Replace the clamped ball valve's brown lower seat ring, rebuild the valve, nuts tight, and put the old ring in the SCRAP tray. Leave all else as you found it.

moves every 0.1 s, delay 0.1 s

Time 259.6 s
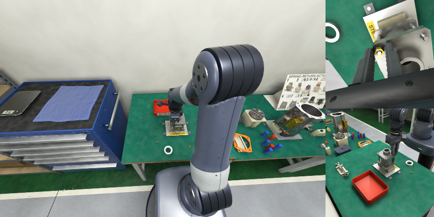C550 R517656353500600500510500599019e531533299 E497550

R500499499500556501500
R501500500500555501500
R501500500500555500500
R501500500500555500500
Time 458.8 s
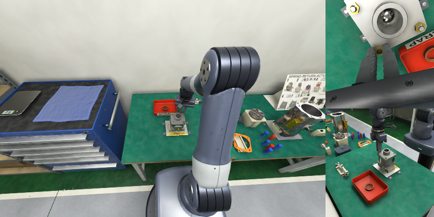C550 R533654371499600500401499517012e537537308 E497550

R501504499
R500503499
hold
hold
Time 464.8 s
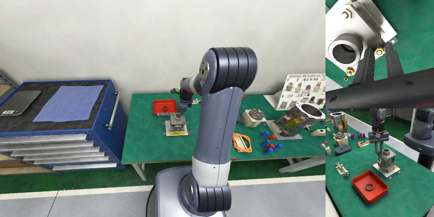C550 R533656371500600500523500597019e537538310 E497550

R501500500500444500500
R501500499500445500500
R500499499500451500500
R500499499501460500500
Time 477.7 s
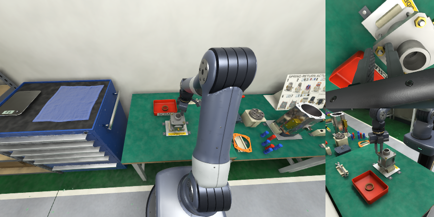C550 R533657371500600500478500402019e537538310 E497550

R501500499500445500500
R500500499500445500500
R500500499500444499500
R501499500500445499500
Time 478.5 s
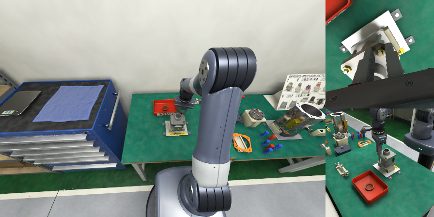C550 R533656371500600500599500488019e537538310 E497550

R500500499500445500500
R500499499500445500500
R501499500500445499500
R501499500500445499500
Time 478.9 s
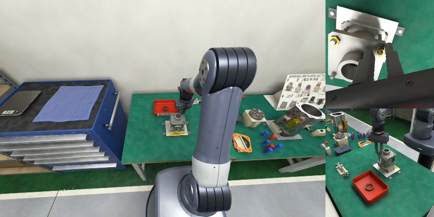C550 R533657371499600500576501565019e537538310 E497550

R500500499500445500500
R500500499500445500500
R501499499500444500500
R500499500500445500500
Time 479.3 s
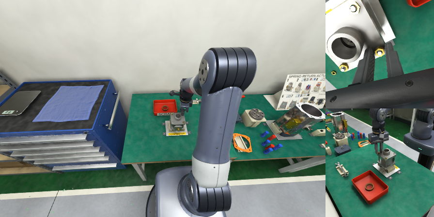C550 R533657371500600500502500600019e537538310 E497550

R500499500500446500500
R500500499500452500500
R501500499500461500500
R501499499500477500500
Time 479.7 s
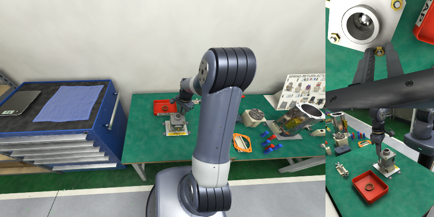C550 R533657371500600499433500574019e537538310 E497550

hold
R500499500501499500500
R500500500501500500490
hold
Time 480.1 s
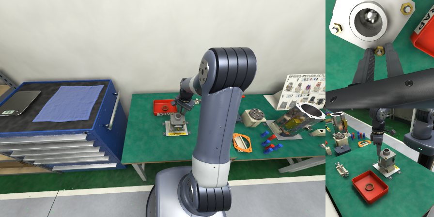C550 R533656371500600500424500564019e537538310 E497550

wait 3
R500500500500500500497
R500500500500500500497
R500500500500500500497
R500500500500500500506
hold
hold
R500500500500523501500
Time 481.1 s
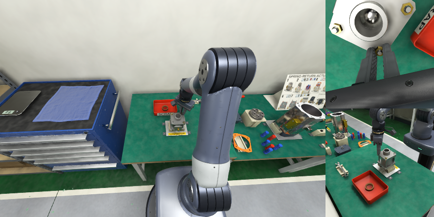C551 R530658370500600500424500565012e533540309 E497550

R500500500500547501500
R500500500500555500500
R500500500500556500500
R500500500500556500500
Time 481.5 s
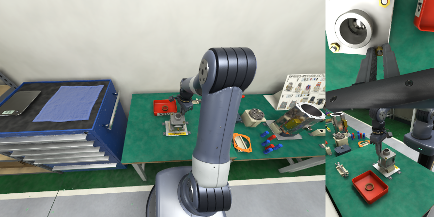C551 R530658369500600500468500595012e533540309 E497550

R500500500501556500500
R500500500501556500500
R500500500500556501500
R500500500500556501500
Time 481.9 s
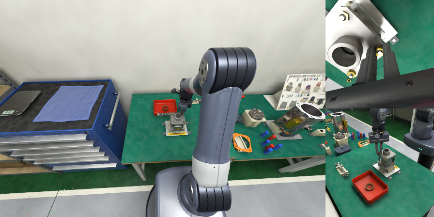C551 R530658369500600500549500587012e533540309 E497550

R500500500500556500500
R500500500501556500500
R500500500501555500500
R500500500500555501500
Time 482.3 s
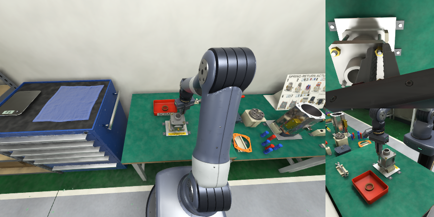C550 R533657371500600500597500522012e537538310 E497550

R500500500500556501500
R500500500500556500500
R500500500501556500500
R501500500501556500500
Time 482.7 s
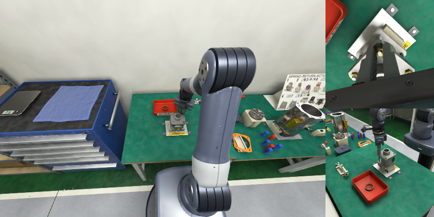C550 R533657371500600499582500443012e537538310 E497550

R501499500500555500500
R501499500500555501500
R501500500501555500500
R501500500501555500500
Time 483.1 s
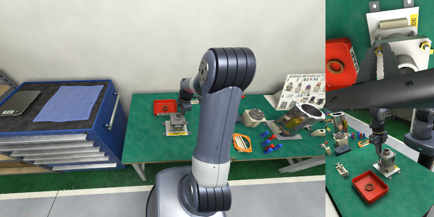C550 R533657371500600499513499401012e537538310 E497550

R501500500500556500500
R501500500500556500500
R501500500500554500500
R500500500501548500500
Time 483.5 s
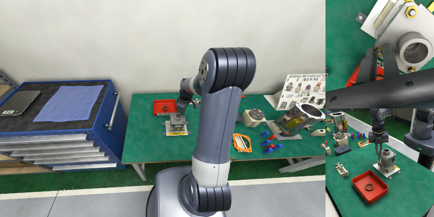C550 R533657371500600499435499424012e537538311 E497550

R500500500501540500510
R500500500500524500507
hold
hold
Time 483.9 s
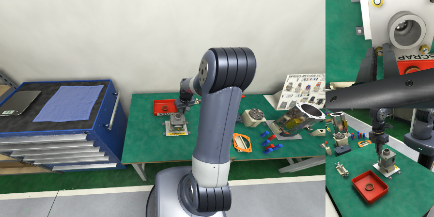C550 R530659370500600500404500472012e533540309 E497550

hold
hold
R501499499500496500500
R501499499500477500500
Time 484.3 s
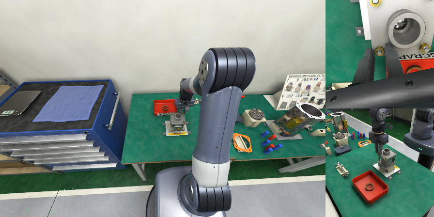C550 R533657371500600500404500472019e537538311 E497550

R501499499500456500500
R500500499500447500500
R500500499500445500500
R500499499500444500500
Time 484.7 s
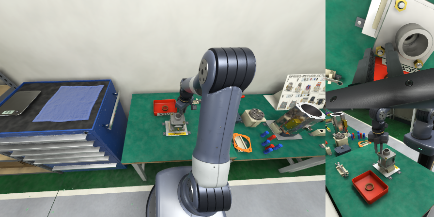C550 R533657371500600500432500426019e537538310 E497550

R501499499500444500500
R501499499500445500500
R501500499500445500500
R500500500500444500500
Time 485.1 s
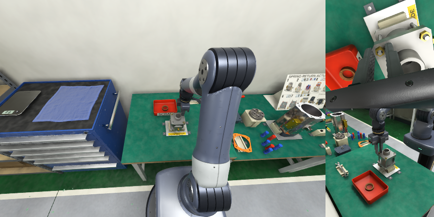C550 R533657371500600500509500400019e537538310 E497550

R500500500500444500500
R500499499500444500500
R501499499500445500500
R501499499500445500500
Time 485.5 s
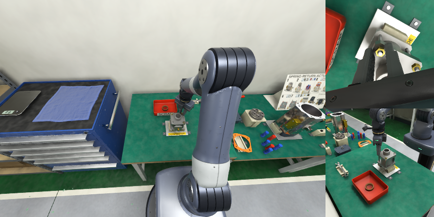C550 R533657371500600500580500441019e537538310 E497550

R500500499500444500500
R500500499500444500500
R500500499500445500500
R501499500500445500500
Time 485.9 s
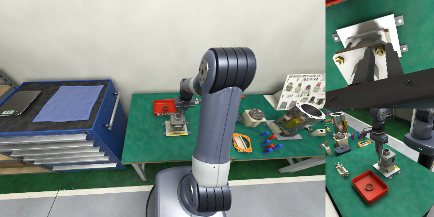C550 R533657371500600500598500519019e537538310 E497550

R501499500500445500500
R501499499500444500500
R500500499500445499500
R500500499500445499500
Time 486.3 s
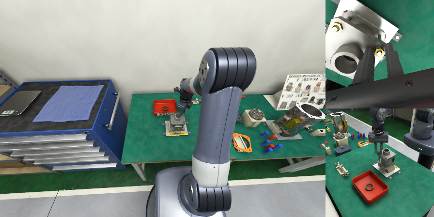C550 R533657371499600500552501586019e537538310 E497550

R500500500500444500500
R501499500500444500500
R501499499500446500500
R500499499500452500500
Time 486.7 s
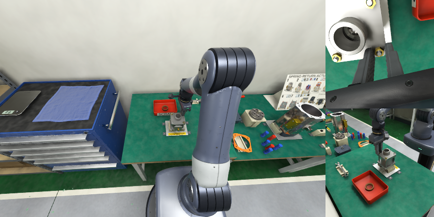C550 R533657371500600500471500596019e537538311 E497550

R500499499500461500500
R500499500500477500500
hold
R501500499
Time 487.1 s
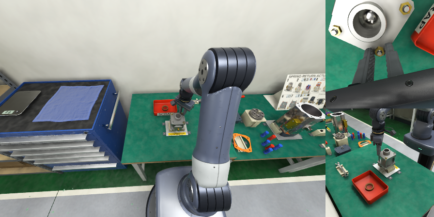C550 R533657371500600499424500565019e537538310 E497550

R501500499501500500490
hold
hold
hold
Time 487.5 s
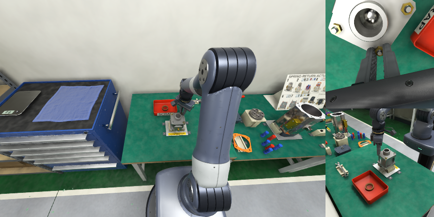C550 R533657371500600500424500564013e537538310 E497550

hold
R500499499500500501497
R500499499500500501497
R500499499500500500506
hold
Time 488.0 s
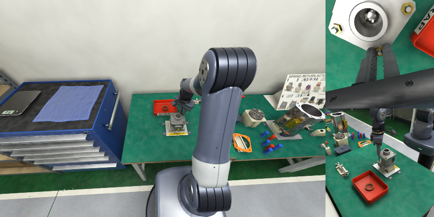C550 R533657371500600500423500564012e537538310 E497550

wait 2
R500499499500523500500
R500500499500547500500
R500500499500555501500
R500500499500555501500
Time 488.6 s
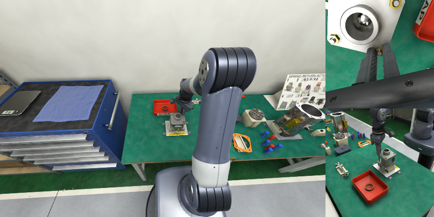C550 R533657371500600500450500586012e537538310 E497550

R500499500500556500500
R500499500500555500500
R500499500500555501500
R500499500500555501500
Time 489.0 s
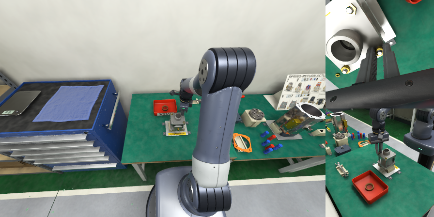C550 R533657371500600500530500595012e537538310 E497550

R500499500500556500500
R500499500500556500500
R500500500501555500500
R500500500501555500500
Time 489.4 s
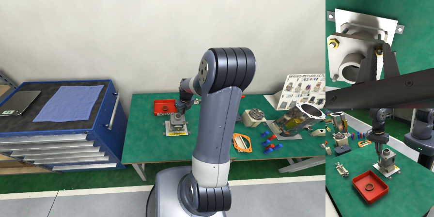C550 R533657371500600499591500542012e537538311 E497550

R500500500501556501500
R500500500501555501500
R500500500500556500500
R501500500500556500500
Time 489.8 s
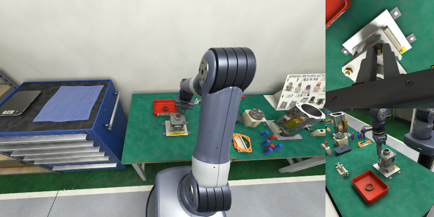C551 R530659369500600500592500461012e533540309 E497550

R501499500500555500500
R501499500501555500500
R501499500501555500500
R501499500500556500500
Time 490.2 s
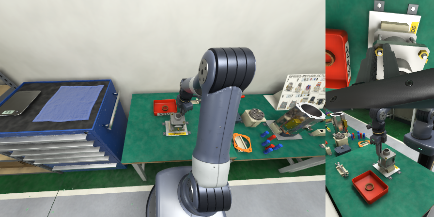C550 R533657371500600500533500406012e537538310 E497550

R501499500500556500500
R501499500501555500500
R501500500501555500500
R501500500500554500500
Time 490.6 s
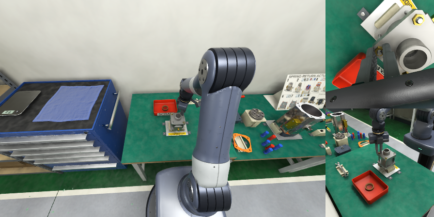C550 R533657371500600500452500412012e537538311 E497550

R501500499500549500500
R501500499501540500510
R501500499500523500507
R500499499500508500500
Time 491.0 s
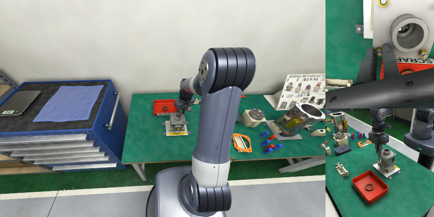C550 R533657371500600500406500465016e537538310 E497550

hold
R500499499500497500500
R501500499500481500500
R501500500500464500500
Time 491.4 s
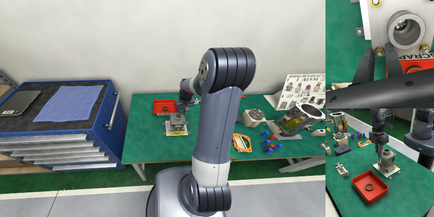C550 R533657371500600500404500471019e537538310 E497550

R500500500500453500500
R500499499500447500500
R500499499500445500500
R501499499500445500500
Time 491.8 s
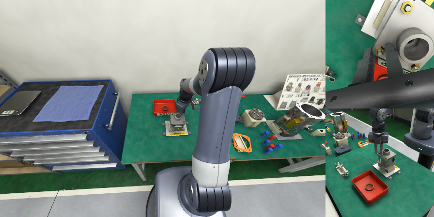C550 R533657371500600500442500418019e537538311 E497550

R501500499500444500500
R501500499500444500500
R500500500500444500500
R500499500500447500500
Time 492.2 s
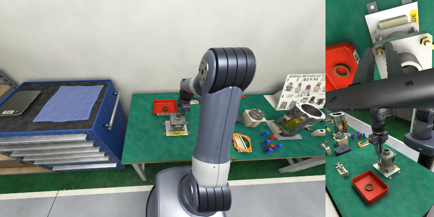C550 R533657371500600500521500402019e537538310 E497550

R500499499500459500500
R501499499500473500500
R501500499500487500500
R500500499500496500500
